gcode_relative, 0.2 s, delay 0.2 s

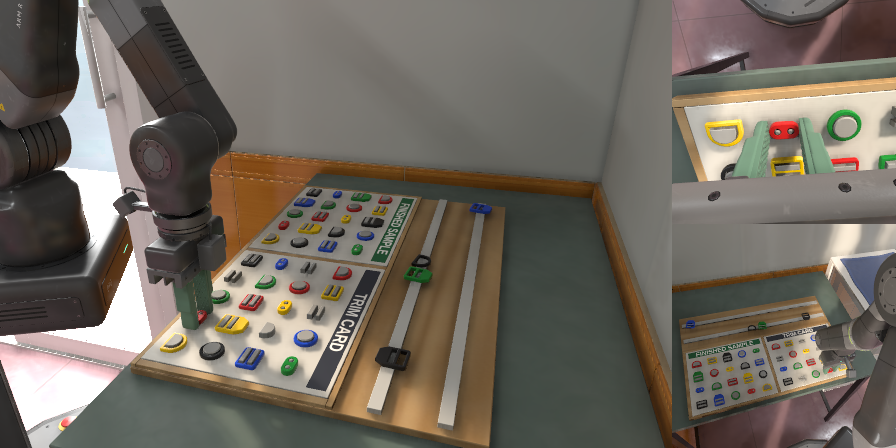R 330 -239 29, 0 0 -100, 44 90 0, 27. Camera 430 -854 439, 13 89 -43, 99 -15 -2

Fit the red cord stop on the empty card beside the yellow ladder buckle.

G91 G1 X-0.6 Y-0.7 Z0.9 A0.0 B0.0 C0.0 S41.9
